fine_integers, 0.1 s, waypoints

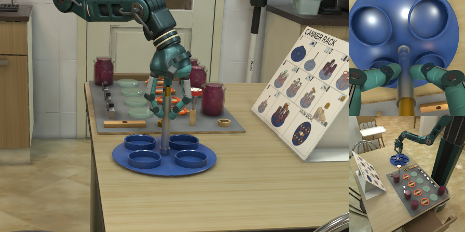R 293 -390 112, -3 5 -100, -65 76 6, 12, tips 0 -18 152, 11 6 151, -11 6 151. Base. Camera -175 -1592 509, 36 88 -30, 93 -36 5
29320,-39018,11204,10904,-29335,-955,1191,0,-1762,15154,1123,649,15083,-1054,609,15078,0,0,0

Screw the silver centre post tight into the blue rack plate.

29410,-39470,11447,13261,-28235,-826,1519,0,-2031,15097,1295,790,15027,-1234,755,15024,-3,0,4
